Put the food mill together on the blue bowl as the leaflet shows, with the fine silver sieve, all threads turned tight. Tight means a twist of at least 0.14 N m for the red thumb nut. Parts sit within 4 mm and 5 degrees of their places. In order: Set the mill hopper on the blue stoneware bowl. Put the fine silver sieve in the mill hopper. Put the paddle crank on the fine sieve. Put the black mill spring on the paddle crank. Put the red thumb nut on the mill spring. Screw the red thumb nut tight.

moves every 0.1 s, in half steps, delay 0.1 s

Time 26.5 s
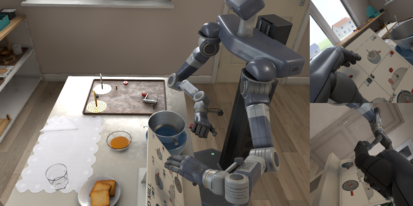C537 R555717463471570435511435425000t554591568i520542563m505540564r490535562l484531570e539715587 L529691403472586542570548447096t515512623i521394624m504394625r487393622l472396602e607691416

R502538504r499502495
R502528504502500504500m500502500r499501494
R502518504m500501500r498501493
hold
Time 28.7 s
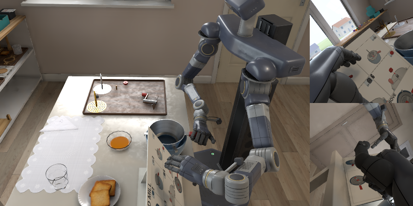C537 R556727463469568433512433427000t554591568i521540568m505537569r491535569l481533577e550720592 L529691403472586542570548447096t515512623i521394624m504394625r487393622l472396602e607690416

Ri501502507m500502508r498502508l495504507
Ri500502508m500503509r499503508l496505507
Ri500503508m500503509r500504508l496506507
Ri500504508m500504509r500504508l497506507
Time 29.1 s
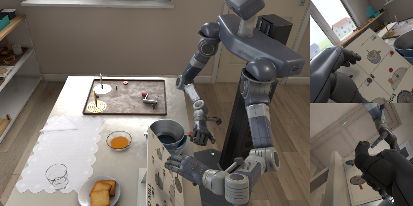C537 R555728463470568433511433427000t554591568i522542577m505539579r489537579l475537586e551720592 L529691403472586542570548447096t515512623i521394624m504394625r487393622l472396602e607690416

R502498501500500500500i500504508m500504509r500505508l497507506
Ri500505507m500505508r500505508l497507506
Ri499504506m500506508r500506508l498508506
R500500503i499503505m500506508r500507508l499509505
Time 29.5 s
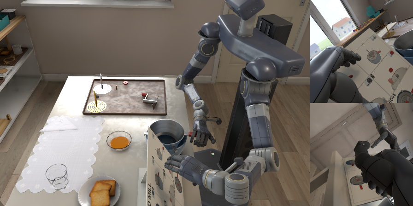C537 R556728462470568433511433427000t555591568i522547587m505544591r489543589l471545594e551720592 L529691403472586542570548447096t515512623i521394624m504394625r487393622l472396602e607690416

Ri500501505m500507508r500507507l499510505
Rm500507508r500508507l499510504
Ri501500504m500508507r499508507l499507503
Ri501501504m499508507r499507506l499505503
